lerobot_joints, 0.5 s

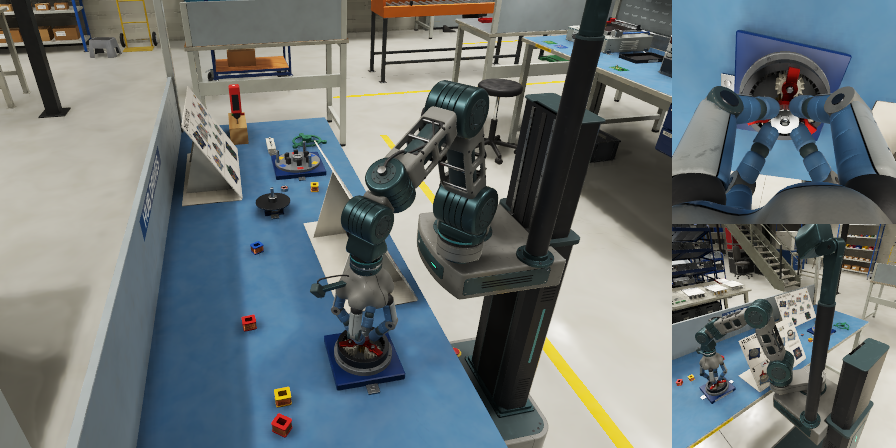R joints -61 26 13 112 0 55 158, 430 343 944, 0 0 -100, -56 -83 0, 23, tips 0 -20 156, 21 0 157, 0 22 158, -21 0 157. Torso joints 579. Base. Camera 637 1058 1656, -18 -83 -53, -98 21 0
{"j1.pos": -60.8, "j2.pos": 26.4, "j3.pos": 12.8, "j4.pos": 111.8, "j5.pos": 0.0, "j6.pos": 55.2, "j7.pos": 158.3, "grip.pos": 14, "thumb_x.pos": 0.0, "thumb_y.pos": -19.6, "thumb_z.pos": 155.7, "index_x.pos": 21.0, "index_y.pos": 0.0, "index_z.pos": 157.1, "middle_x.pos": 0.0, "middle_y.pos": 22.4, "middle_z.pos": 157.7, "ring_x.pos": -20.9, "ring_y.pos": 0.0, "ring_z.pos": 157.0, "t1.pos": 578.9, "forward.pos": 0.0, "left.pos": 0.0, "turn_left.pos": 0.0}

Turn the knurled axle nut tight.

{"j1.pos": -60.9, "j2.pos": 26.6, "j3.pos": 12.6, "j4.pos": 112.1, "j5.pos": 0.0, "j6.pos": 55.2, "j7.pos": 158.9, "grip.pos": 26, "thumb_x.pos": 0.0, "thumb_y.pos": -30.8, "thumb_z.pos": 156.6, "index_x.pos": 32.5, "index_y.pos": 0.0, "index_z.pos": 157.5, "middle_x.pos": 0.0, "middle_y.pos": 33.1, "middle_z.pos": 158.1, "ring_x.pos": -31.6, "ring_y.pos": 0.0, "ring_z.pos": 157.5, "t1.pos": 578.9, "forward.pos": 0.2, "left.pos": 0.0, "turn_left.pos": 0.0}
